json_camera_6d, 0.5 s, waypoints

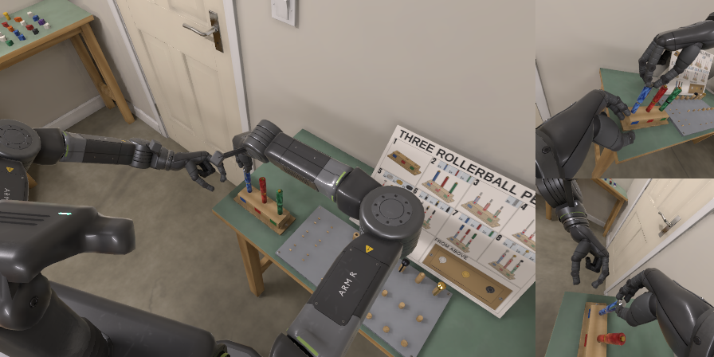R -61 -36 937, 1 59 81, -40 -74 54, 10, tips 16 33 124, 25 56 126, 6 60 125, -10 42 58, -22 41 53. L -148 11 994, 65 76 10, -66 62 -42, 29, tips 15 -25 125, 24 -69 126, 6 -69 126, -10 -40 66, -21 -39 59. Base. Camera 868, -5 -61 -79
{"right": {"position": [-0.061, -0.036, 0.937], "rotation": [-0.917, 0.329, -0.227, -0.400, -0.741, 0.539], "gripper": 0.010, "thumb": [0.016, 0.033, 0.124], "index": [0.025, 0.056, 0.126], "middle": [0.006, 0.060, 0.125], "ring": [-0.010, 0.042, 0.058], "little": [-0.022, 0.041, 0.053]}, "left": {"position": [-0.148, 0.011, 0.994], "rotation": [0.384, -0.207, -0.900, -0.660, 0.619, -0.424], "gripper": 0.029, "thumb": [0.015, -0.025, 0.125], "index": [0.024, -0.069, 0.126], "middle": [0.006, -0.069, 0.126], "ring": [-0.010, -0.040, 0.066], "little": [-0.021, -0.039, 0.059]}, "base": [0.000, 0.000, 0.000]}

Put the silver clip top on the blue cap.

{"right": {"position": [-0.061, -0.035, 0.939], "rotation": [-0.923, 0.316, -0.217, -0.383, -0.745, 0.545], "gripper": 0.000, "thumb": [0.017, 0.039, 0.123], "index": [0.024, 0.052, 0.125], "middle": [0.006, 0.057, 0.124], "ring": [-0.010, 0.042, 0.058], "little": [-0.021, 0.041, 0.053]}, "left": {"position": [-0.149, 0.010, 0.994], "rotation": [0.386, -0.205, -0.900, -0.660, 0.619, -0.424], "gripper": 0.030, "thumb": [0.015, -0.025, 0.125], "index": [0.023, -0.069, 0.126], "middle": [0.007, -0.070, 0.126], "ring": [-0.010, -0.041, 0.066], "little": [-0.021, -0.040, 0.059]}, "base": [0.000, 0.000, 0.000]}
